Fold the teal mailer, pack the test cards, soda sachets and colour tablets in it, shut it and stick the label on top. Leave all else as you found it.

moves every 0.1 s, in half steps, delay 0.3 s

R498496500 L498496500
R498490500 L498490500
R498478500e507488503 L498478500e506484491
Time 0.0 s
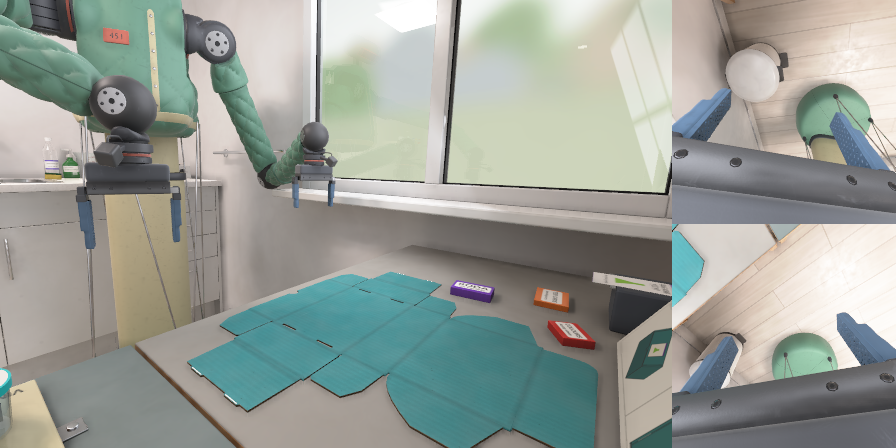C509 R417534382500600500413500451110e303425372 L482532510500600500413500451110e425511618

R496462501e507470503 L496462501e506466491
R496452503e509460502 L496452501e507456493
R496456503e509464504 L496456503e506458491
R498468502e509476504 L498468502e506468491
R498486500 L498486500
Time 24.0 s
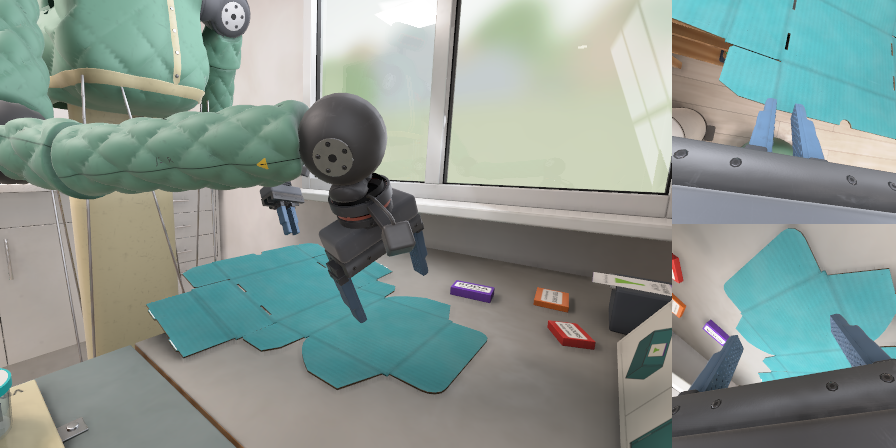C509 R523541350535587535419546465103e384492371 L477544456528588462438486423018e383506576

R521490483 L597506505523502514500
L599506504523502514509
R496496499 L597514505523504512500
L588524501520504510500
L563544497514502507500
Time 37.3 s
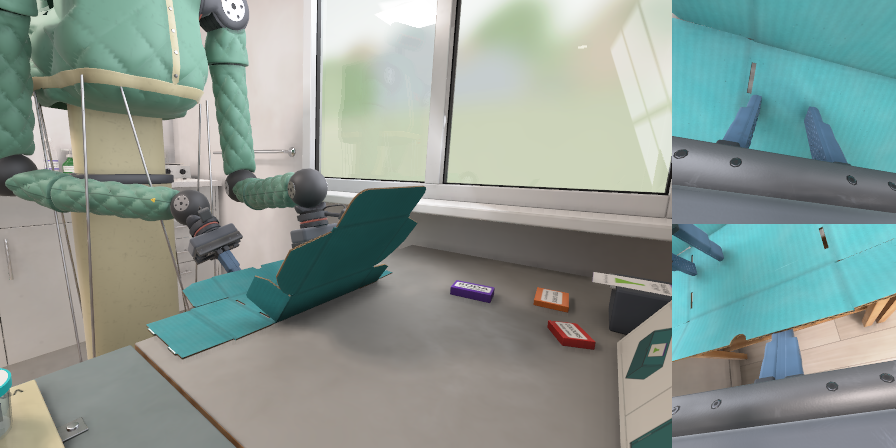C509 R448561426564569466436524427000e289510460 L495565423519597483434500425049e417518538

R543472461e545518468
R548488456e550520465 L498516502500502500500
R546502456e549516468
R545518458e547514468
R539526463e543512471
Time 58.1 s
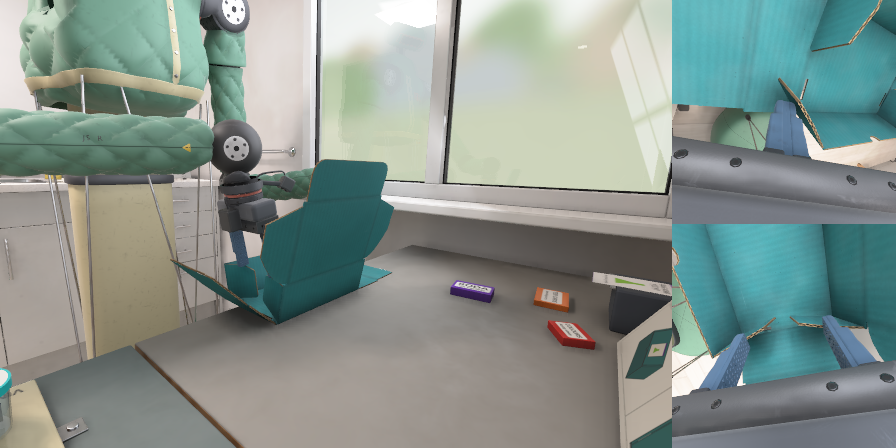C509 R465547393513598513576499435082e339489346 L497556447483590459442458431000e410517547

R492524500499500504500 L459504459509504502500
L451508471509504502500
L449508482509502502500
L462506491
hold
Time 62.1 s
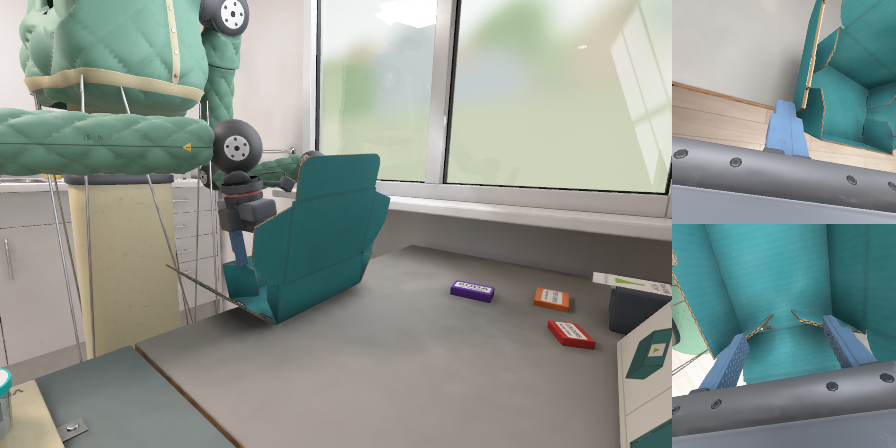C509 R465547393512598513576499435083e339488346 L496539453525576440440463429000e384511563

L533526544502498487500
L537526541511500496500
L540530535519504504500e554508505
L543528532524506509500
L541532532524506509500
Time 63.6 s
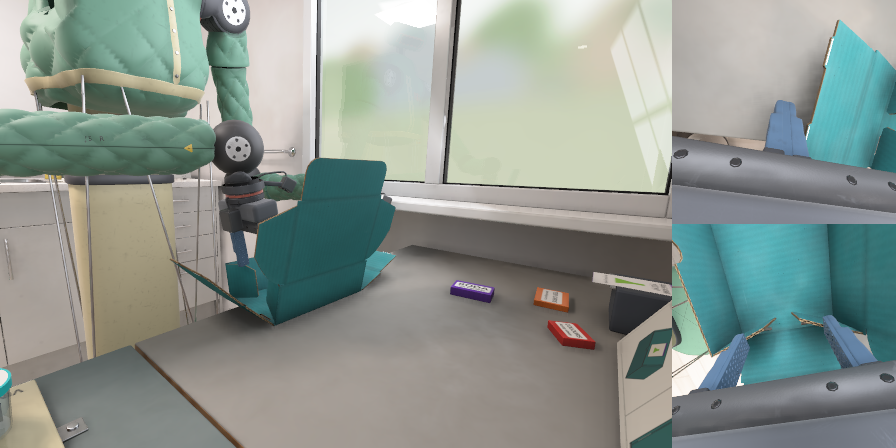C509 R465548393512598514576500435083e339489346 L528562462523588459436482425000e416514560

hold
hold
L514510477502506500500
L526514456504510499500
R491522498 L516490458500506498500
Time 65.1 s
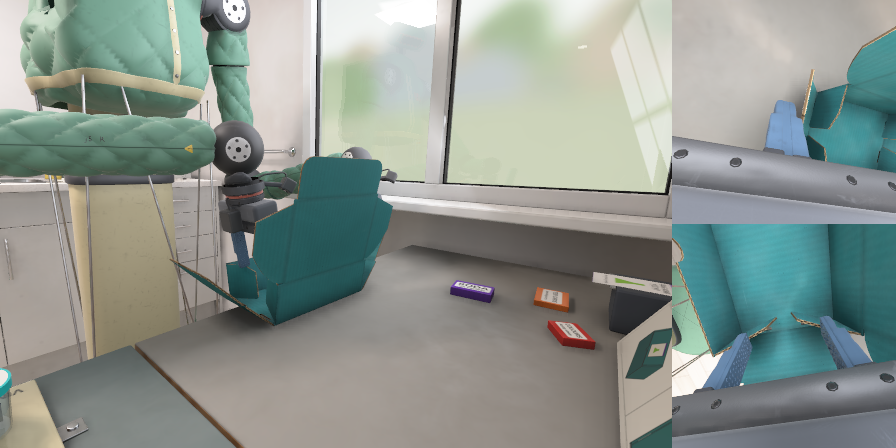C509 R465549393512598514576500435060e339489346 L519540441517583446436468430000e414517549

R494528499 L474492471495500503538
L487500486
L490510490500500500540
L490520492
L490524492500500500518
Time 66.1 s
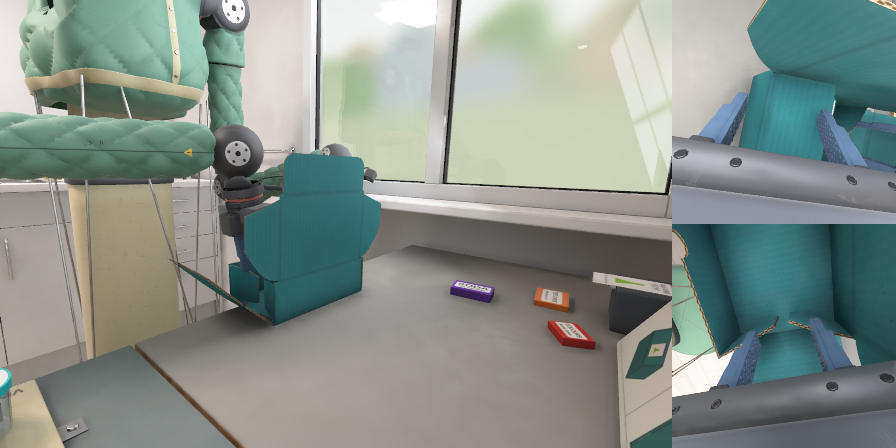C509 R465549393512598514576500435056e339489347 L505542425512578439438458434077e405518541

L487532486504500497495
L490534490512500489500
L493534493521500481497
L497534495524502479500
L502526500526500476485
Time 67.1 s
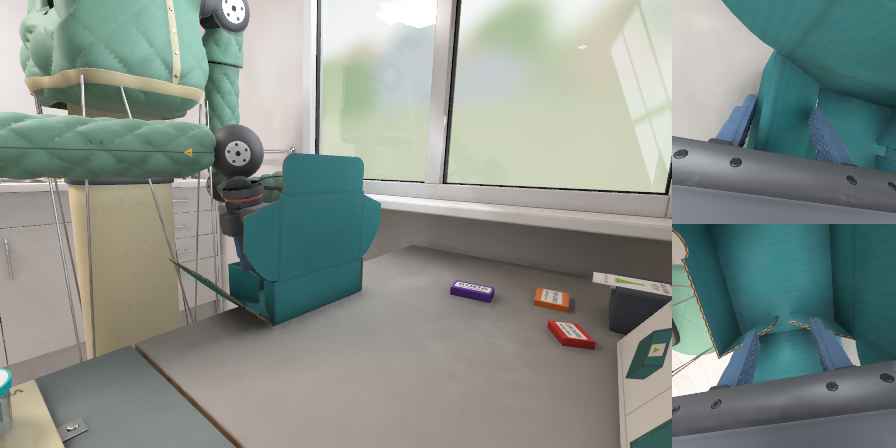C509 R465549393512598513576500435056e340489347 L503557422532586460433490427051e400518536

L512498510500500500490
L517496513498500500490
L517494511500500500490
L510492508500500500471
L510492508
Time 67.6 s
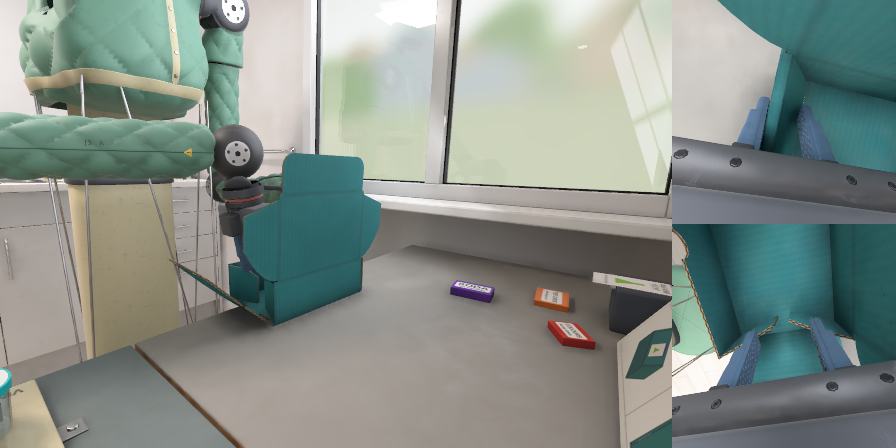C509 R465549393512598514576500435056e339489347 L505559424536587466432500427029e402518537

hold
hold
hold
hold
hold
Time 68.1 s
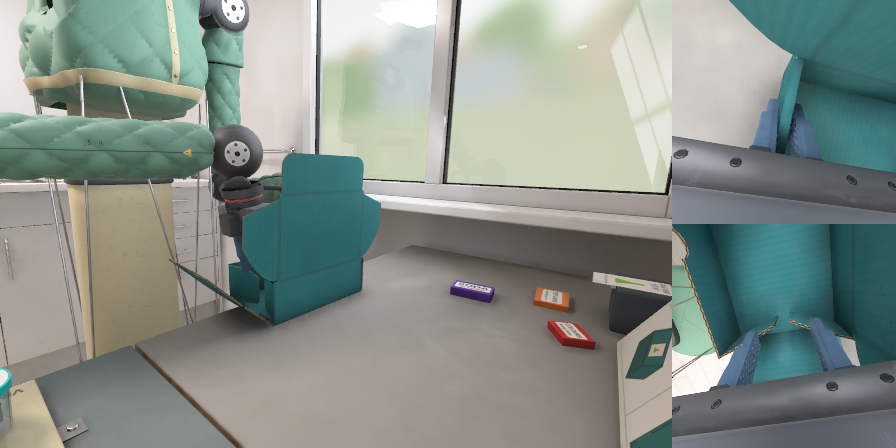C509 R465549393512598514576500435056e339489347 L507558425536587466432499427009e403518538

L500506500499498496508
R494526499498500502509 L500516500497498495500
L500524500494498493500
R494524499498500502516 L498530502494500493508
R492524500 L498532502
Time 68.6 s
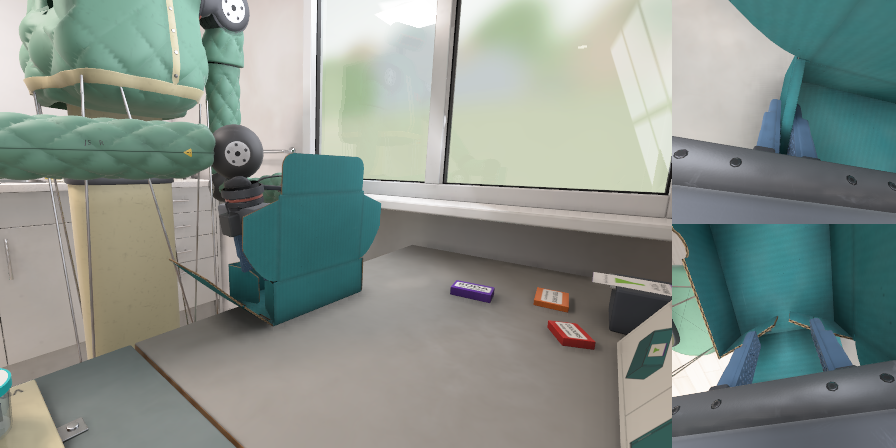C509 R465549393512598513576499435056e339489347 L507559425538586465432500427010e402518538

R489524498 L498528502
R487512495
R482498489
R470480482500506502500 L500514500498498498500
R462462473500512498500
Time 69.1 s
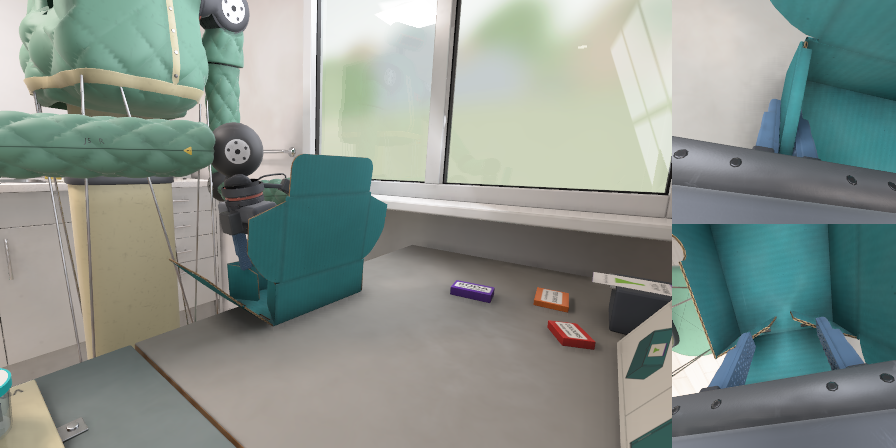C509 R465548392512598513576499435069e339489346 L507563425539585464431501427010e402518539

R457454468501522494500 L500512500
R456458462500530492497
R453464459502534489500
R456468456502534489500
R454472452502534489497
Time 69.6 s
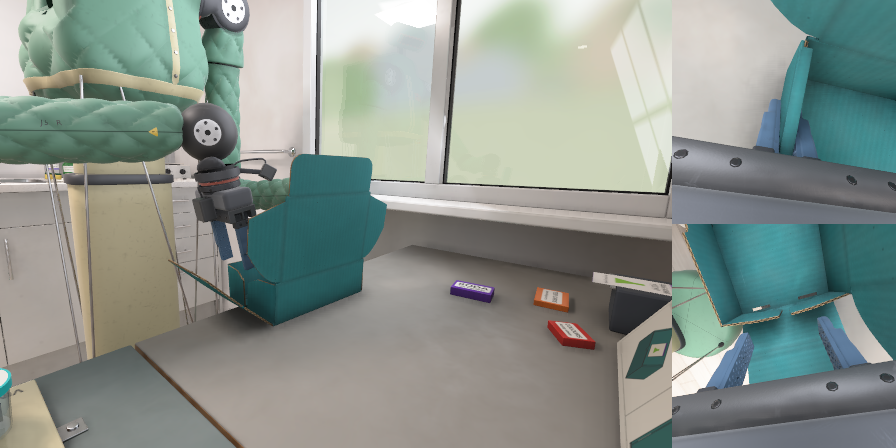C509 R455540385517598512566497425072e326486342 L507563425539585464431500427009e401518539

R456472452502534489500
R456474452502534489497
R454474452502534489500
R454476452500534488497
R457482451500534488500
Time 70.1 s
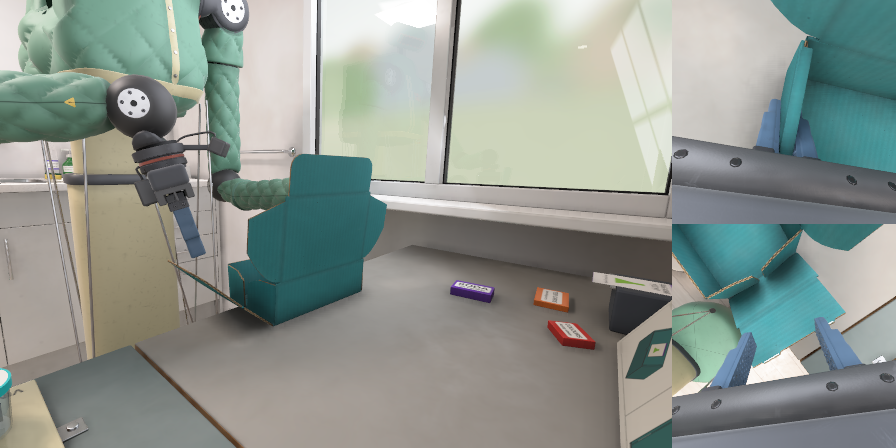C509 R443533372530595506539494408063e305481340 L507563425539585464431500427009e402518539

R472512461502536489497
R490544469502536489500
R504564481502534489497
R512570487502534489500
R518568490500534490497
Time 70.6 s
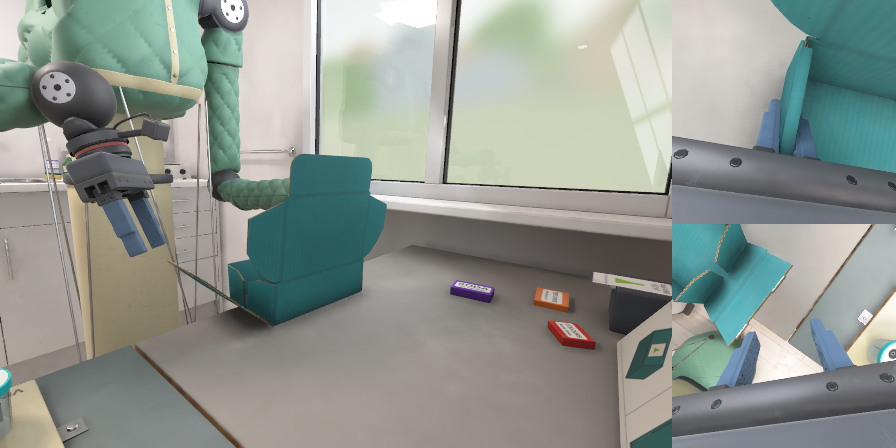C509 R434534360540592496507493401057e289479344 L507563425539585464432500427009e402518539

R521564494500534490500
R524554499500530490497 L500504500
R525542501500524492500 L500496500
R517520503499514496497
L500496502
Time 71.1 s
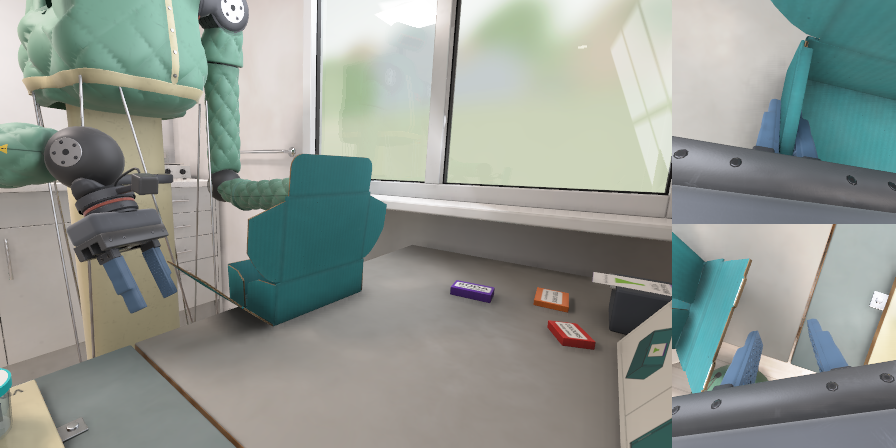C509 R439551357545588485477495403048e289491360 L507563425539585464432500427010e402518539

R498498502500500500497 L498498502
R498498502500500500500
R500498502500500500497
hold
R500498502500500500497
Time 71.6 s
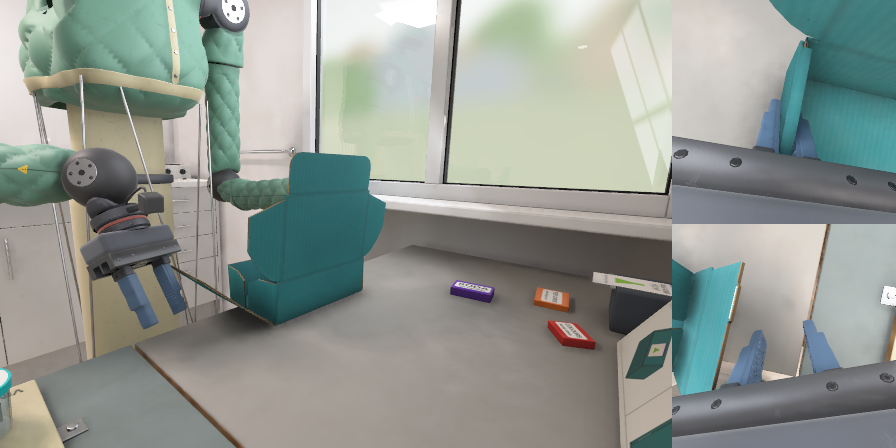C509 R441554357546587482471496405042e291494363 L507562425540584463432500427009e401518539

hold
R498498502498500500497
hold
R499498504500500500497
hold
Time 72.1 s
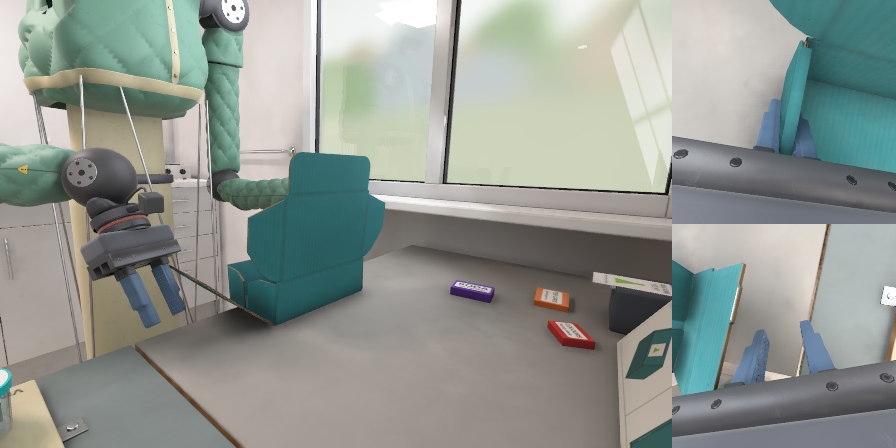C509 R441554357546587482471496405033e291494363 L507562425539584463432500427009e401518539

R500498502500500500497
hold
R500496502500500498497
hold
R498498502500500500497
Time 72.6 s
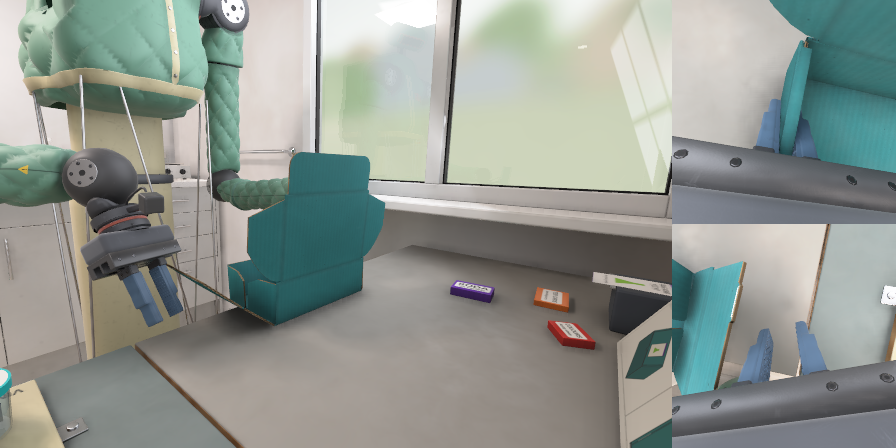C509 R441554357546587482471496405027e291494364 L507562425539584463432500427009e401518539

hold
R500498502500500500497
hold
R500496502500500500497
hold
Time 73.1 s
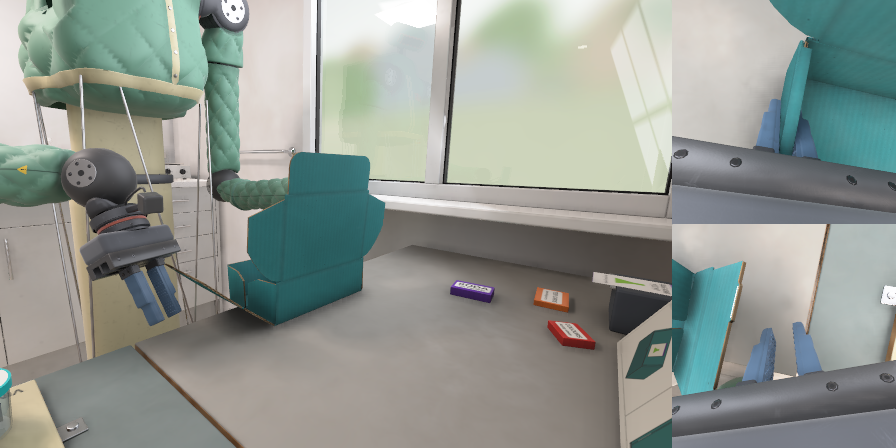C509 R441554357546587482471496404018e291494364 L507562425539584463432500427009e401518539

R500498502498500500497
hold
R499498504500500500497
hold
R498496502500500500497
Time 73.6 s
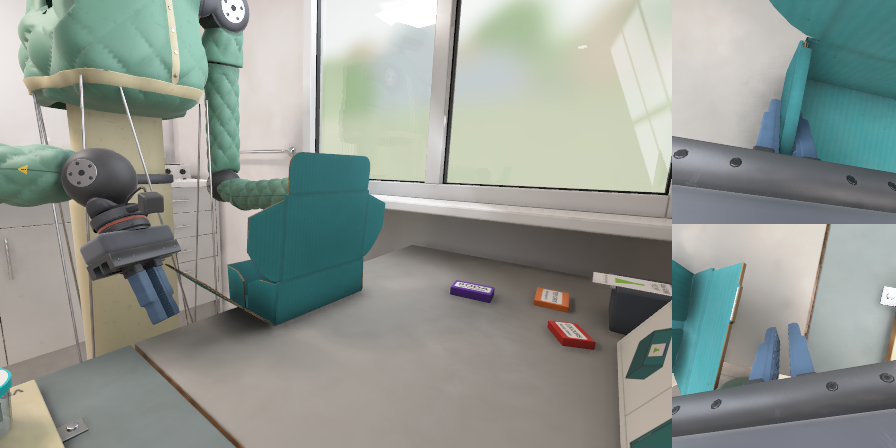C509 R441554357546587482471496405012e291494364 L507562425539584463432500427009e401518539

hold
L500500502500500498490
R510492510505508495500
R523482522512518489500
R534460536516522487500
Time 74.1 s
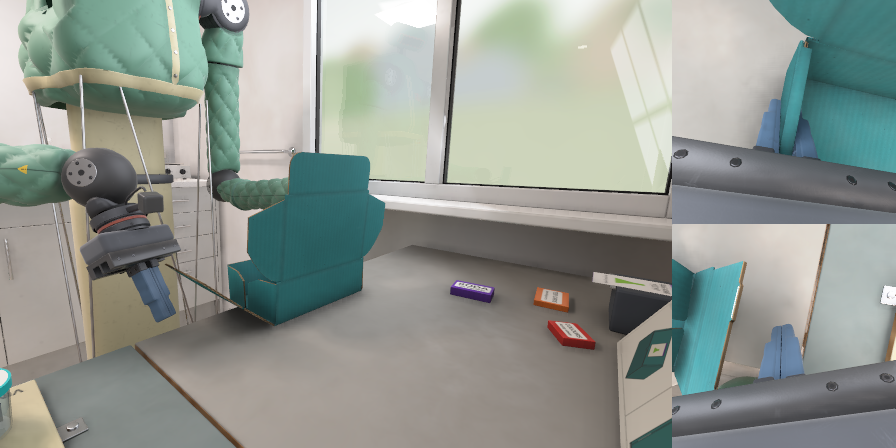C509 R441554357546587482471496405000e291494364 L507562425540584464432500427009e401518539

R542438547520524486500e528530539
R545436550522526485500e533532542
R547442552523526485500e537534552
R548456556523524485500
R550466557524522487500
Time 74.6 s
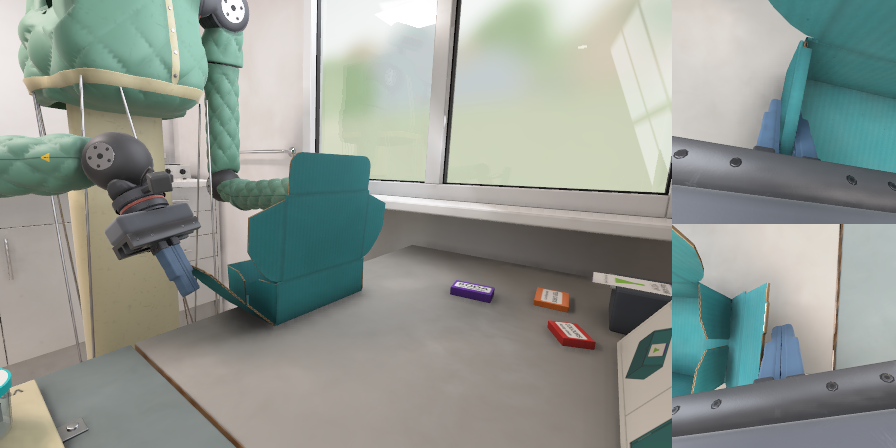C509 R450544366553584485453514413000e296501373 L507562425540584464432501427009e401518539

R551476559526524487500
R548484554524522487515
R535490542516516491500
R524492528507506496538
R513498516
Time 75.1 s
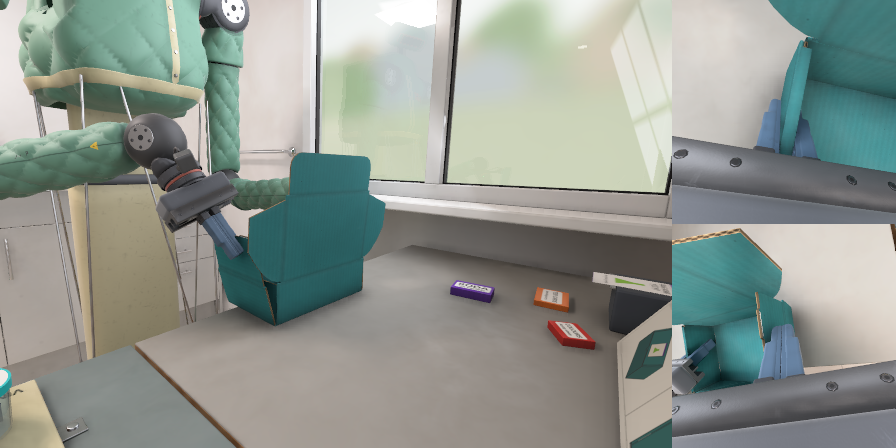C509 R463536380560579492439539431000e306511391 L507562425540585464432500427009e401518539

R511506512500500500539
R507518513
R507522513500500498518
R506528511
R509530513
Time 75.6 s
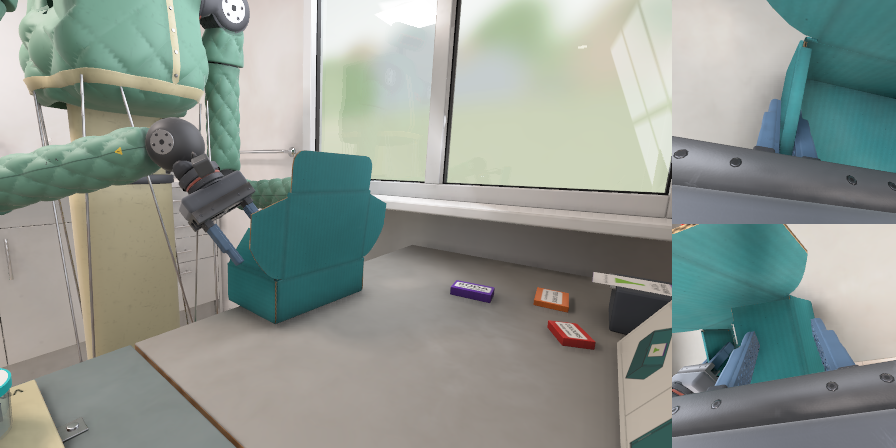C509 R467537384561579492438542434061e310513396 L507562425539585464432500427009e401518539

R511532514
R511534514500500502491
R511530516
R513530516
R509532513491500508500
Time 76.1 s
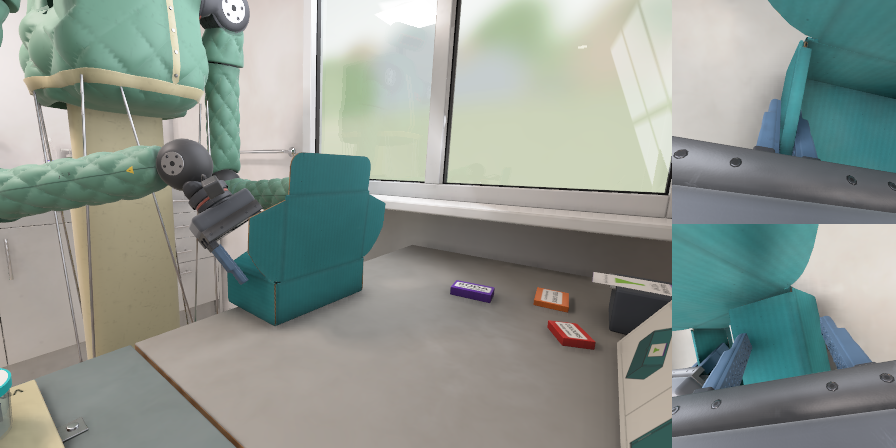C509 R470546387562578492438543434077e311514400 L507562425539585464432500427009e401518539

R506536507481500516494e533506503
R503530504474498524500
R502532502473498526491
R500526498474500524500
R498524498478500521490 L497496496
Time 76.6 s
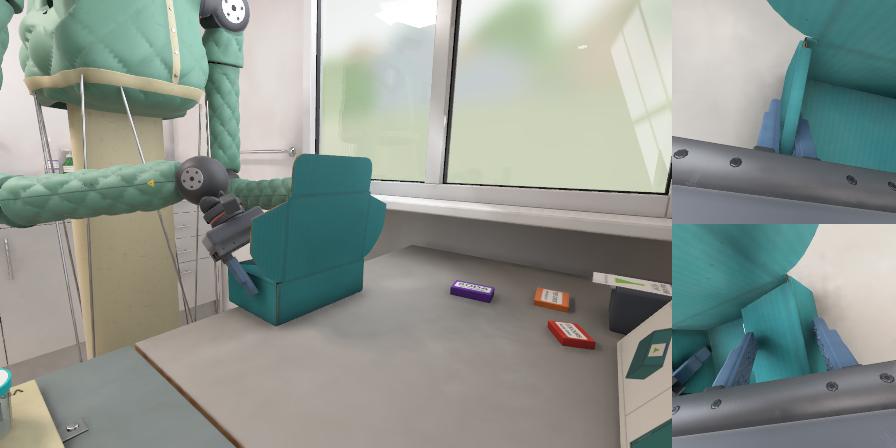C509 R472554389553583483434528430062e317515402 L507563425539585465432501427009e401518539

R494518493481500518486
R493510493488500513490
R492504489495500507490
R489498488498500502490
R489496486500500500490
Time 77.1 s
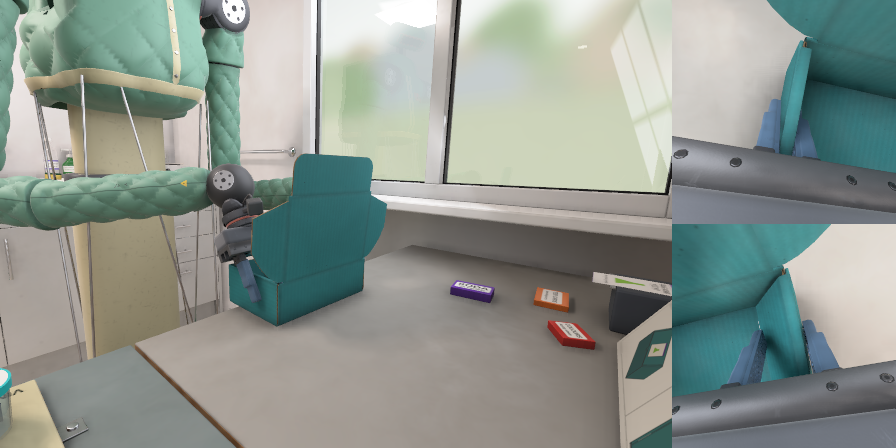C509 R471559387537586466431501427037e325516403 L507563426539585465432501426009e401518539

R491494486500500500490
R494494489500500500490
R494494491498502500490
R495496495496502503490
R497498495496502503490
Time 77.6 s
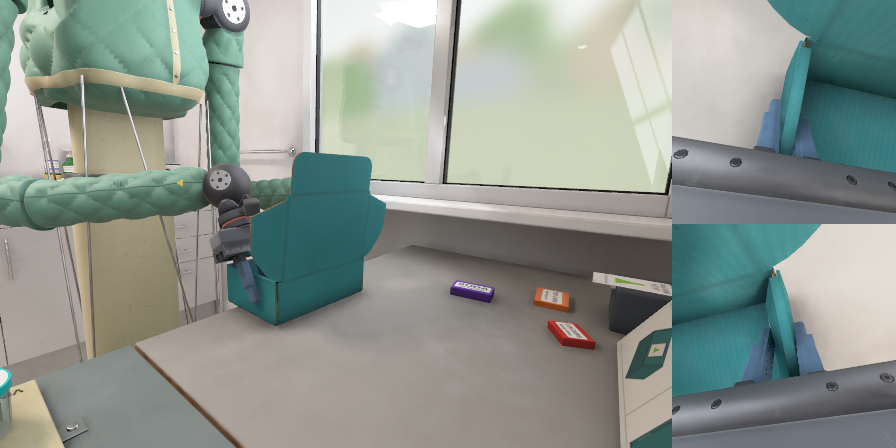C509 R469558385538587467432502426022e323516401 L507562425539585464433500426009e401518538

R497498496496500503490
R497498496496500503491
R500498498496502503492
R500498500496502503493
R500496502498502502495
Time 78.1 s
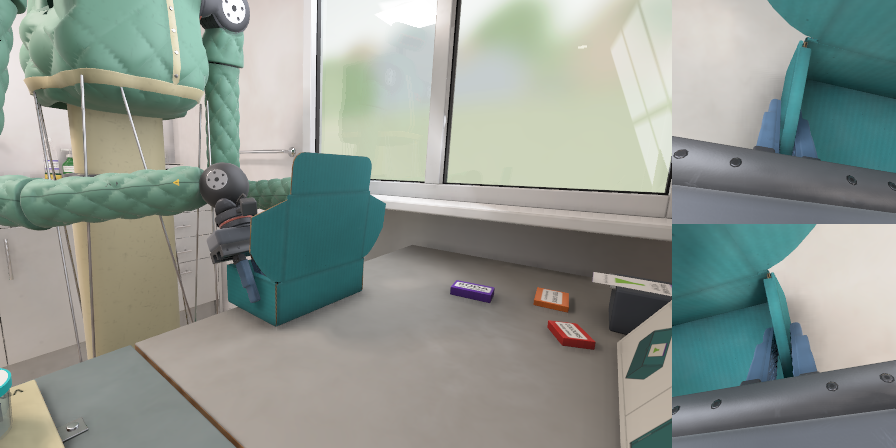C509 R469558384538587467432502426013e322515401 L507562425540584464433500426009e400518538

R500500500498502500497
R500508500496502499500
R500518500495502497500
R500528500495502495500
R498534502495502495508
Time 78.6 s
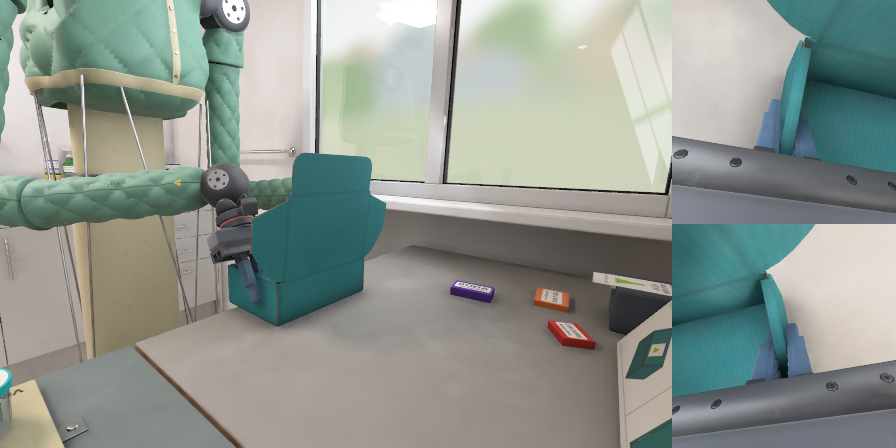C509 R469558384537586466432500427009e322515401 L507562425540584464433501426009e401518539

R496536503
R498524502e502500498
Re504498497
R498510500
R500500500
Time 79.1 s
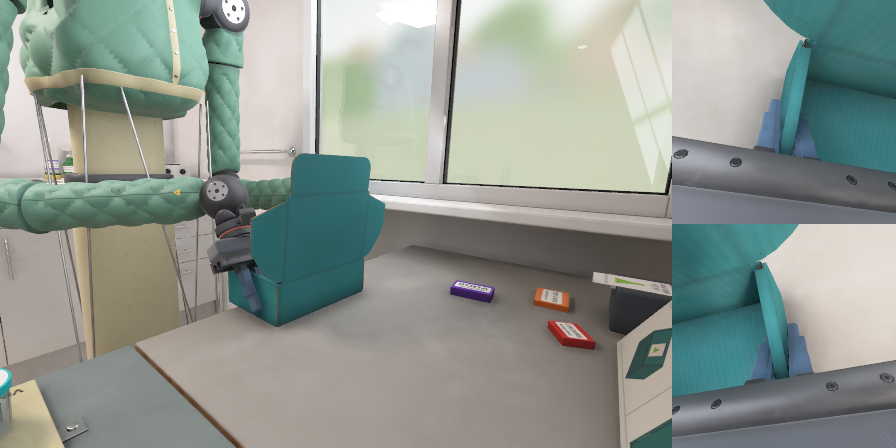C509 R469563384539584464432500427010e321516402 L507563425539585465433501426009e401518538

R500496500
R500494500
hold
hold
hold
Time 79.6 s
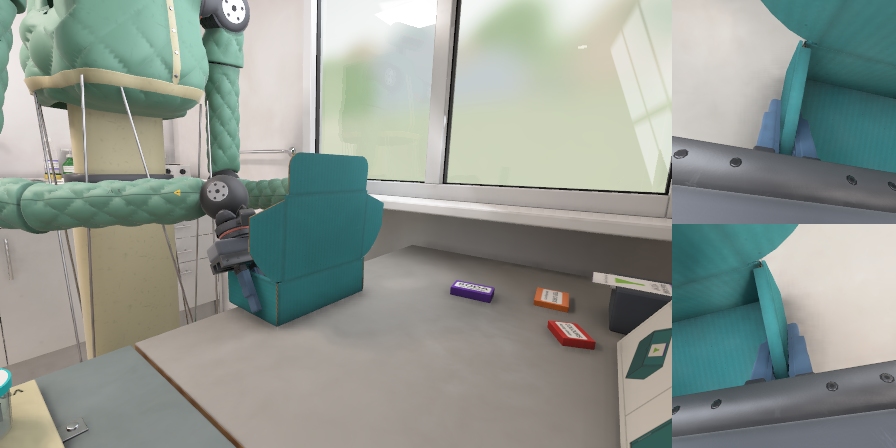C509 R469562384539584464432500427010e321515401 L507562425540584464433501426009e401518539

hold
B505499497
B513497492
B524494485
B532492480
B536491477
B538491476
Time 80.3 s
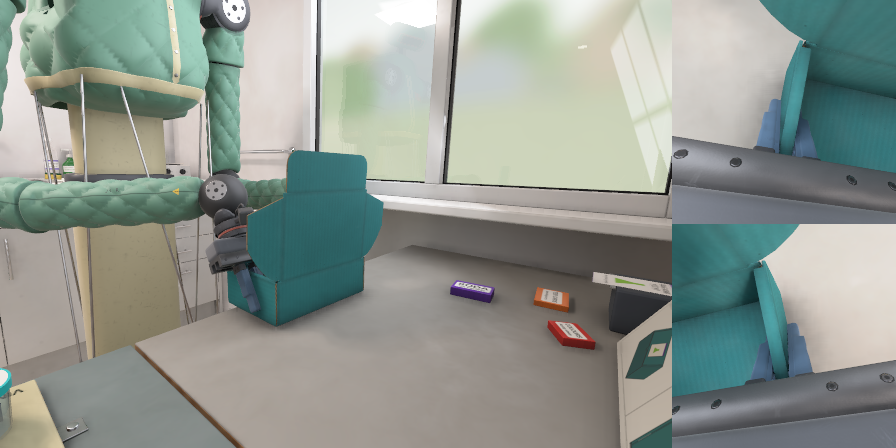C509 R469562380539584462431500428010e323515398 L508562421540584462431500427009e405518533

B536491478
B529493482
B519495488
hold
hold
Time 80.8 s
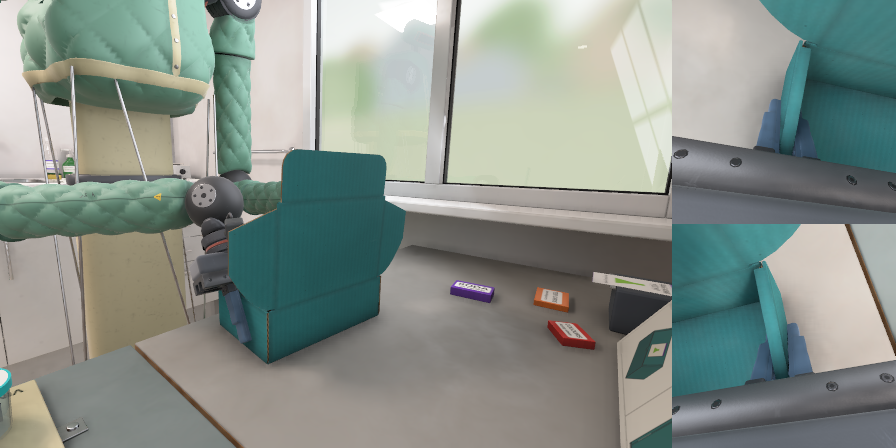C509 R471563354535585461425500434010e326515386 L513563392536585461426501433009e419518514

hold
hold
hold
hold
hold
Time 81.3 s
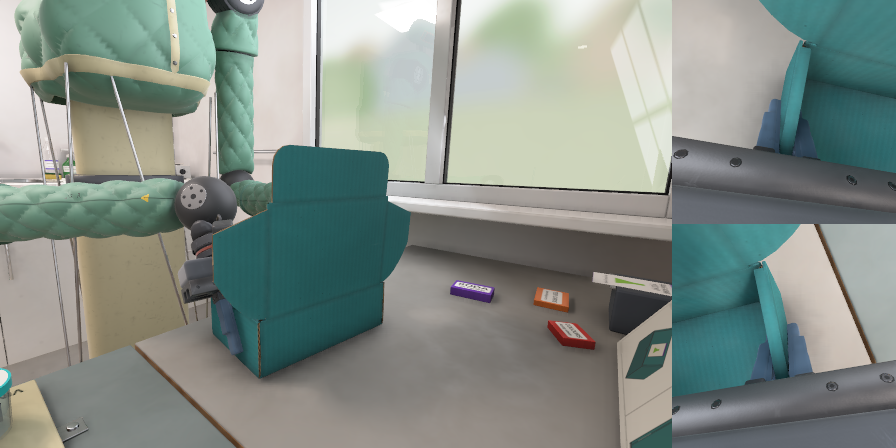C509 R470562351536584459424500435010e326515384 L513562388536584459425500434009e420518512

hold
hold
hold
R511496494500500500490 L511498494500500500500
R525498485 L524498487
